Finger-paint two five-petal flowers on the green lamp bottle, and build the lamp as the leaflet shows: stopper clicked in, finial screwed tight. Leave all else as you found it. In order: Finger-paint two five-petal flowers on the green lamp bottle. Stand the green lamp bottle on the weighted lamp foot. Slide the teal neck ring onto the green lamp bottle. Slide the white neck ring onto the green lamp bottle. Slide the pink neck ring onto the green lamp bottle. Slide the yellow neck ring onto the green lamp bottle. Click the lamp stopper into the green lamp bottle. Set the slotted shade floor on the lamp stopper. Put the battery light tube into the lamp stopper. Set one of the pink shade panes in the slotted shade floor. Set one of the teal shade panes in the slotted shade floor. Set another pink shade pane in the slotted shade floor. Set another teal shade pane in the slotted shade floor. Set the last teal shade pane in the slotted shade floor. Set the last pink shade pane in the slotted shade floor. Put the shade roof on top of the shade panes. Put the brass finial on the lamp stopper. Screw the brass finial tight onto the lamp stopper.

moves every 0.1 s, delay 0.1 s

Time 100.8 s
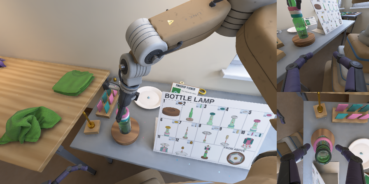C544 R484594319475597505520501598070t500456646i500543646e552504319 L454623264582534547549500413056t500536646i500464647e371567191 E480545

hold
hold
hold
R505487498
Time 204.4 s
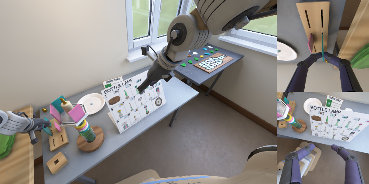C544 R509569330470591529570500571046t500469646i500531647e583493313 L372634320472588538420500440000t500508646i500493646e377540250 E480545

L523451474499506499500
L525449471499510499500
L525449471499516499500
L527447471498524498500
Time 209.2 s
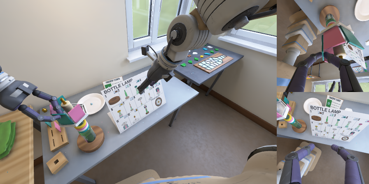C544 R509570330470591529570500571046t500469646i500531647e582493313 L430580305548588500496502600001t500509646i500492647e382509249 E480545

Lt500506499i500494499
Lt500506500
Lt500503500
hold
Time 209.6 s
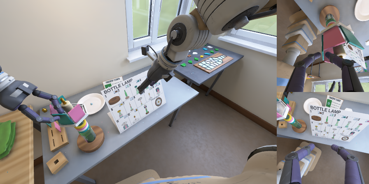C544 R509570330470591529570500571046t500469646i500531647e582493313 L430580305548588500496502600013t500516646i500486646e382509249 E480545

hold
hold
hold
hold
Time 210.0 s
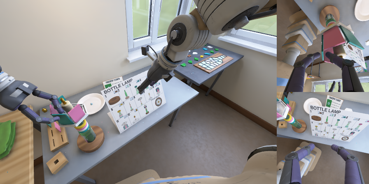C544 R509570330470591529570500571046t500469646i500531647e582493313 L430580305548588500496502600014t500515646i500486646e382509249 E480545

hold
hold
L501488499
L500477500t500503500i500496500
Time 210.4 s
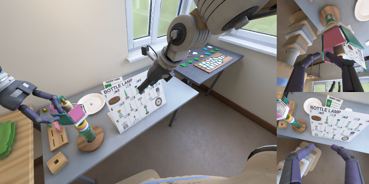C544 R509570330470591529570500571046t500469646i500531647e583493313 L430578305548588500496502600014t500515646i500485646e383509249 E480545

L494469504500502502500
L485471509501505504500
L472489515503509507500
L460513519505511511500
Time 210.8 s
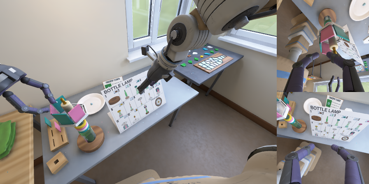C544 R509570330470591529570500571046t500469646i500531647e582493313 L422569309543590499503500600020t500518646i500482646e390501252 E480545

L456528519507513513500
L457534517508515515500e512514520
L460537515509516516500e506521520
L460539515509517517500e501524515
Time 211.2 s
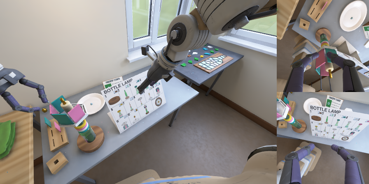C544 R509569330470591529570500571046t500469646i500531647e582493313 L404583317524597501525492596021t500518646i500482646e395505259 E480545

L460541515510518518500e496527512
L461541515510518518500e491530507
L462541514511517519500e488529503
L462543514511517519500e486532500
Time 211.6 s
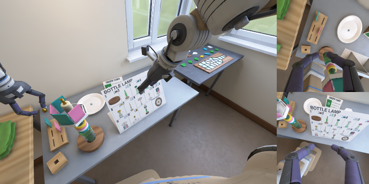C544 R509570330470591529570500571046t500469646i500531647e582493313 L388598323504599510549490587021t500518646i500482646e393514262 E480545

L463542515511516518500e488532500
L463543515511516518500e490531499
L464543515511515517500e493536500
L465544515510513515500e494541501
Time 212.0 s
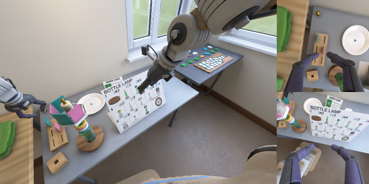C544 R509569330470591529570500571046t500469646i500531647e583493313 L371616330483595525570494571021t500518646i500482646e388525262 E480545

L470539513508510512500e499542501
L476536509506507509500e503542501
L486529504504504506500
L495521501
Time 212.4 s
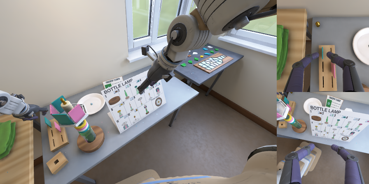C544 R510570330470591529570500571046t500469646i500531647e583493313 L359635336472589537580500560021t500518646i500482646e388545262 E480545

L500510499
hold
hold
hold
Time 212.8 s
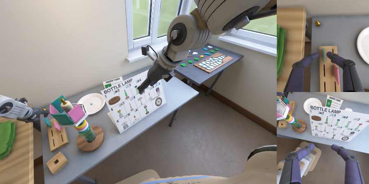C544 R509569330470591529570500571046t500469646i500531647e583493313 L358638336472588537580500560021t500518646i500482646e389548263 E480545

L502508499
L503516499
L502517499
L502514499
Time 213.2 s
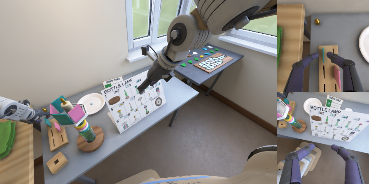C544 R509569330470591529570500571046t500469646i500531647e583493313 L359643337472588537580500560021t500518646i500482646e392553264 E480545

L501507498
L501501498
L501499498
Lt500495500i500504500
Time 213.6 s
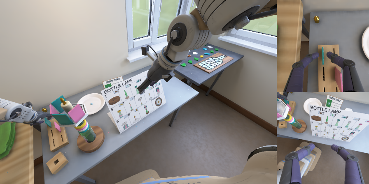C544 R509569330470591529570500571046t500469646i500531647e583493313 L359646337472588538580500560021t500518646i500482646e393555264 E480545

hold
Lt500495500i500504500
Lt500495500i500504500
Lt500495500i500504500
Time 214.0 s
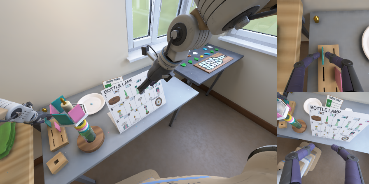C544 R509569330470591529570500571046t500469646i500531647e583493313 L359646337472588538580500560012t500513646i500485646e393555264 E480545

Lt500495500i500504500
Lt500495500i500504500
Lt500495500i500504500
Lt500499500i500502500
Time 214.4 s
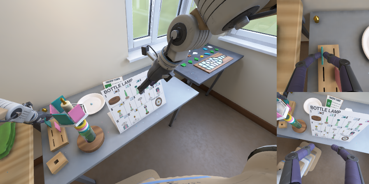C544 R509569330470591529570500571046t500469646i500531647e583493313 L359646337472588538580500560002t500507646i500489647e393555264 E480545

Lt500497498i500506497
Lt500493496i500512494
Lt500489494i500516492
Lt500490495
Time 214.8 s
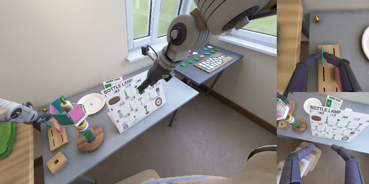C544 R509569330470591529570500571046t500469646i500531647e583493313 L359646337472588538580500560000t500507646i500491646e393555264 E480545

hold
hold
hold
hold
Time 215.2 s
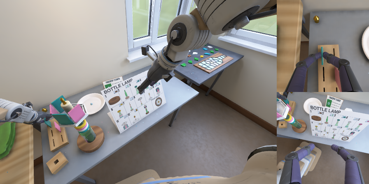C544 R509569330470591529570500571046t500469646i500531647e583493313 L359646337472588538580500560000t500506645i500491646e393555264 E480545

L502497497
hold
hold
hold
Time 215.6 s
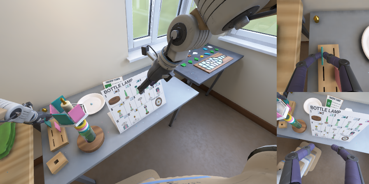C544 R509569330470591529570500571046t500469646i500531647e583493313 L359646337472588538580500560000t500506645i500491646e393554264 E480545

L501486498
L502474499
L506465501501500499500
L511460504501500498500
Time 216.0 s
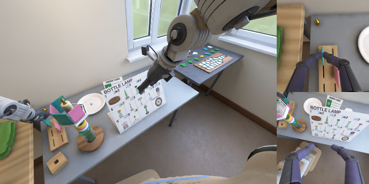C544 R509569330470591529570500571046t500469646i500531647e583493313 L360637337472588538580499560000t500506645i500491646e388547262 E480545

L516452508502500497500
L522445511503501496500
L528443509503501496500
L533442506504501496500
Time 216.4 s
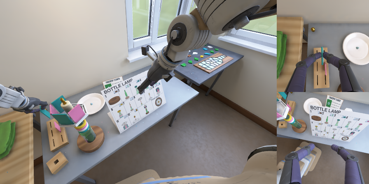C544 R509569330470591529570500571046t500469646i500531647e583493313 L369616342476587543581493559000t500506645i500491646e385533260 E480545

L536444503503501496500
L539447500502501497500
L541448498502501498500
L543449496
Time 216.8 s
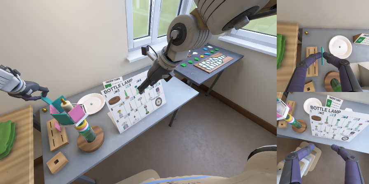C544 R509569330470591529570500571046t500469646i500531647e583493313 L382595343480586547581487557000t500506645i500491646e385523258 E480545

L545450495499501500500
L547451494498502501500
L549455491497502502500e534465509
L553458488496501503500e544457506
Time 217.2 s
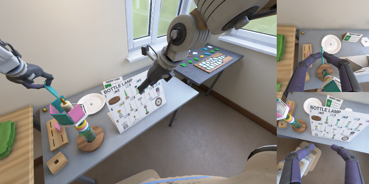C544 R509570330470591529570500571046t500469646i500531647e582493313 L404572340480586547583489555000t500506645i500491646e395506260 E480545

L555466484495501504500e551456502
L556477479495501504500e552462500
L555495473495500504500e547474500
L550511469495500504500e538488504
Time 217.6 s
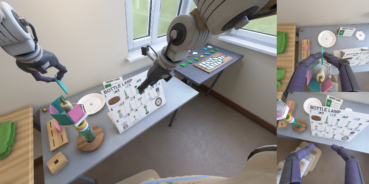C544 R509570330470591529570500571046t500469646i500531647e582493313 L424563334476587543584496555000t500506645i500491646e410493260 E480545

L539519472496501503500e529497506
L529521478497501502500e524499505
L517520486e516502506
L507517493499500500500
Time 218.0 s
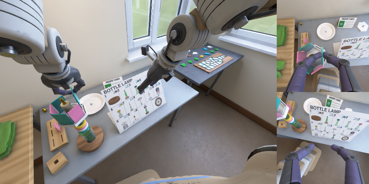C544 R509570330470591529570500571046t500469646i500531647e582493313 L440572324472588538584503554000t500506645i500491646e425489261 E480545

L502511497
hold
hold
hold
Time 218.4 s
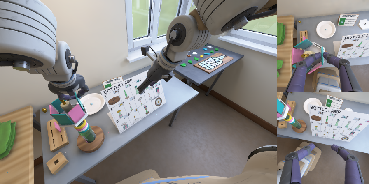C544 R509570330470591529570500571046t500469646i500531647e582493313 L441575323472588538584504554000t500506645i500491646e425490263 E480545

hold
hold
L498499499
hold
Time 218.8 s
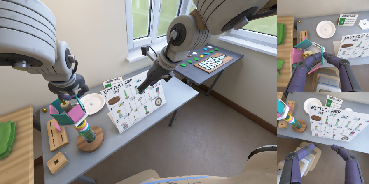C544 R509570330470591529570500571046t500469646i500531647e582493313 L441575323472588538584503554000t500506645i500491646e425490263 E480545

hold
L499499498
hold
L499499499
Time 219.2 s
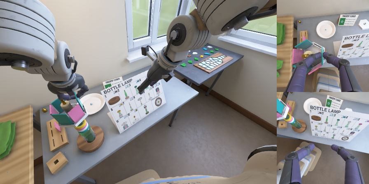C544 R509570330470591529570500571046t500469646i500531647e582493313 L440575323472588538584503554000t500506645i500491646e425490263 E480545

L498501501497500497500
L497503503494500495500
L497505502495499496500
L499505499
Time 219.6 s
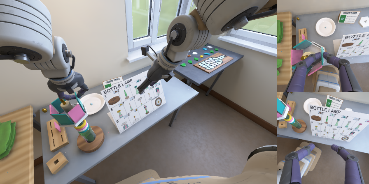C544 R509570330470591529570500571046t500469646i500531647e582493313 L440577324476591533584503554000t500506645i500491646e423492264 E480545

L500504498
L499501499
L498499500
L499499500
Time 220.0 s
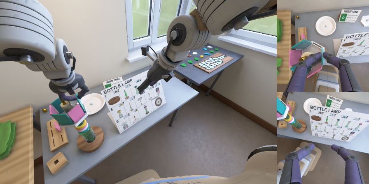C544 R509570330470591529570500571046t500469646i500531647e582493313 L439578325476592532584503555000t500506645i500491646e423493264 E480545

L500500498503500501500
L502502495505500503500
L503503494505500503500
L502503495504500503500
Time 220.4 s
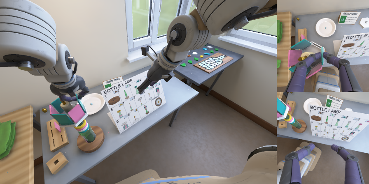C544 R509570330470591529570500571046t500469646i500531647e582493313 L440579324474589536584502555000t500506645i500491646e424493264 E480545

hold
L499500498
hold
hold
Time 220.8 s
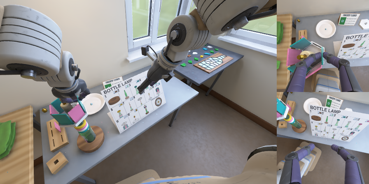C544 R509570330470591529570500571046t500469646i500531647e582493313 L440580324472588538583503555000t500506645i500491646e425493265 E480545

Lt500493497i500511496
Lt500498499i500504499
Lt500501500i500499500
Lt500503500i500497500
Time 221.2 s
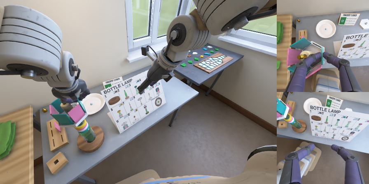C544 R509570330470591529570500571046t500469646i500531647e582493313 L440580323472588538584503555000t500507646i500490646e425493265 E480545

Lt500504500i500496500
hold
hold
Li500498500
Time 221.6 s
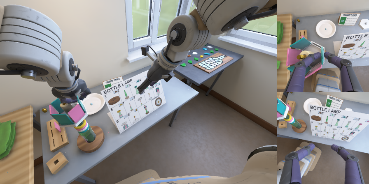C544 R509570330470591529570500571046t500469646i500531647e582493313 L440580324472588538583503555008t500511646i500487646e425493265 E480545

hold
hold
hold
L499487498i500498500
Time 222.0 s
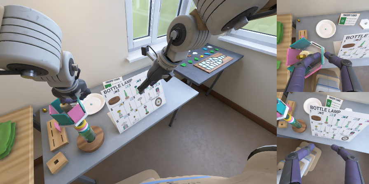C544 R509570330470591529570500571046t500469646i500531647e582493313 L440580324472588538583503555009t500511646i500486646e425493265 E480545

L497475499t500506500i500494500
L484471502501500499500t500507500i500497500
L469474505501500498500
L451484504501500497500
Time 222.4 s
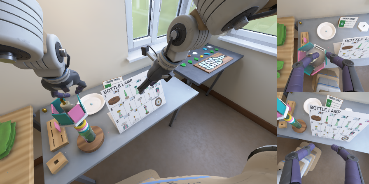C544 R509570330470591529570500571046t500469646i500531647e582493313 L434570325473588539584501555019t500517646i500482646e419488260 E480545

L440496500502499496500
L438510497502499495500
L442521496503499496500e453517484
L450534498503498497500
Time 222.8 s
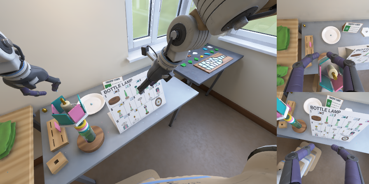C544 R509570330470591529570500571046t500469646i500531647e582493313 L412572325478589541583495556019t500518646i500482646e403491254 E480545

L459545500503498498500e462539499
L466551502504498500500e465550504
L470555503504498502500
L474557503504499505500e483549509
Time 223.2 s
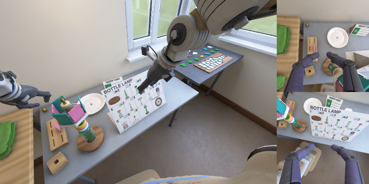C544 R509570330470591529570500571046t500469646i500531647e582493313 L394592326479587544581491558019t500518646i500482646e387505251 E480545

L477557504504499507500
L478559504504498508500e494550509
L479557505504499508500e498549510
L482553504504499507500e500547506
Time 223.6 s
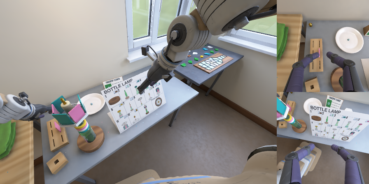C544 R509570330470591529570500571046t500469646i500531647e582493313 L382621328468582547580497559019t500518646i500482646e381531256 E480545

L486546503504499506500e503543504
L492535501503500504500e504532503
L498524500e505522503
L502512500
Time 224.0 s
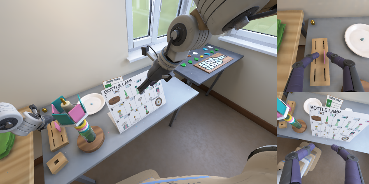C544 R509570330470591529570500571046t500469646i500531647e583493313 L377636329463579549580500560019t500518646i500482646e382542257 E480545

hold
hold
hold
hold
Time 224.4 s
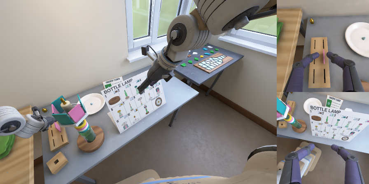C544 R509570330470591529570500571046t500469646i500531647e582493313 L377638329463579550580500560019t500518646i500482646e382545257 E480545

hold
L502498500
hold
L502498500
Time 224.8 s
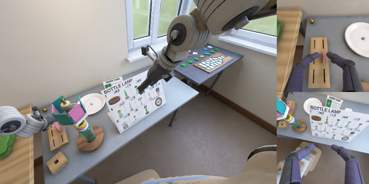C544 R509570330470591529570500571046t500469646i500531647e583493313 L378638329463579550580500560019t500518646i500482646e382545257 E480545

hold
hold
hold
L501507499
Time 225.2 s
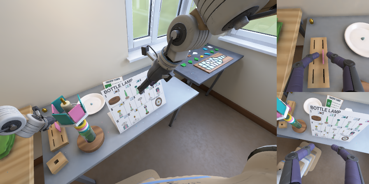C544 R509570330470591529570500571046t500469646i500531647e582493313 L378638329463579550580500560019t500518646i500482646e382545257 E480545

L501516498500499500500
L501518498
L501515499500500500500
L501508499
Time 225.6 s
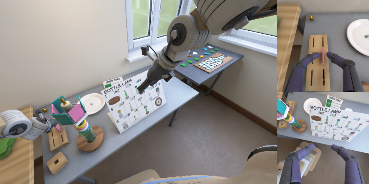C544 R509570330470591529570500571046t500469646i500531647e582493313 L378644329463579549580500560019t500518646i500482646e384549258 E480545

hold
hold
Lt500496500i500503500
hold
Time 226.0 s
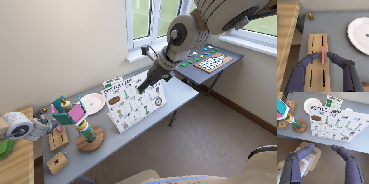C544 R509570330470591529570500571046t500469646i500531647e582493313 L378646329463579549580500560019t500518646i500483646e385550258 E480545

Lt500496500i500504500
Lt500496500i500504500
Lt500496500
Lt500496500i500504500
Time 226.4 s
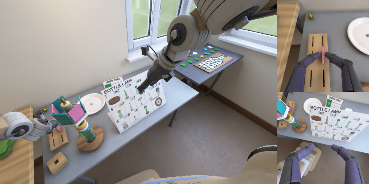C544 R509570330470591529570500571046t500469646i500531647e582493313 L378646329463579549580500560009t500512646i500487646e385550258 E480545

Lt500496500
Lt500496500i500504500
Lt500496500i500504500
Lt500499500i500499500
